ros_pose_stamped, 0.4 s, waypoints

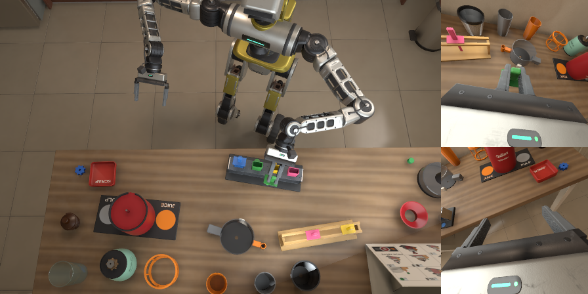R 453 -326 992, 77 16 -62, 21 -98 0, 110. L 577 263 1028, 82 7 -56, 16 -98 12, 17. Base. Camera 941 228 2288, -30 -15 -94, -40 92 -1
right_pose: {position: {x: 0.4529, y: -0.3255, z: 0.9916}, orientation: {x: -0.894, y: -0.095, z: -0.436, w: 0.045}}
right_gripper: {position: 0.1100}
left_pose: {position: {x: 0.5774, y: 0.2631, z: 1.0282}, orientation: {x: 0.879, y: 0.098, z: 0.467, w: 0.014}}
left_gripper: {position: 0.0170}
base: {forward: 0.0000, left: 0.0000, turn_left: 0.000}

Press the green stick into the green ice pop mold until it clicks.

right_pose: {position: {x: 0.4530, y: -0.3256, z: 0.9915}, orientation: {x: -0.894, y: -0.095, z: -0.436, w: 0.045}}
left_pose: {position: {x: 0.5078, y: 0.1876, z: 1.0203}, orientation: {x: 0.884, y: 0.106, z: 0.451, w: -0.053}}
left_gripper: {position: 0.0080}
base: {forward: -0.0002, left: 0.0000, turn_left: 0.000}
